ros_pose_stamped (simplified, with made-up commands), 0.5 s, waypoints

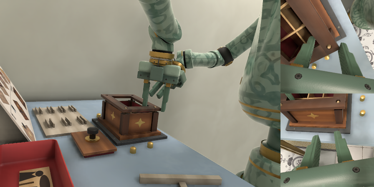R 415 69 99, 20 76 -62, 97 -25 0, 26. L 350 214 92, 4 0 -100, -96 -26 -4, 44. Base. Camera 100 756 231, 48 -86 -18, -86 -50 9
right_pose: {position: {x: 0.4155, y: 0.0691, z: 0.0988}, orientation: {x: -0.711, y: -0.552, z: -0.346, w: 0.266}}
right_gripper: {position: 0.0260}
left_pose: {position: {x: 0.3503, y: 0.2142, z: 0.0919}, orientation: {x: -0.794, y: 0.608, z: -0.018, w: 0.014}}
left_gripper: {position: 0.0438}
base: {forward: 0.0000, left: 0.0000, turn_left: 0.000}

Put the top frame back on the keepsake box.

right_pose: {position: {x: 0.4158, y: 0.0690, z: 0.0986}, orientation: {x: -0.711, y: -0.552, z: -0.345, w: 0.266}}
left_pose: {position: {x: 0.3509, y: 0.2140, z: 0.0814}, orientation: {x: -0.792, y: 0.610, z: -0.013, w: 0.008}}
left_gripper: {position: 0.0338}
base: {forward: 0.0000, left: -0.0001, turn_left: 0.000}
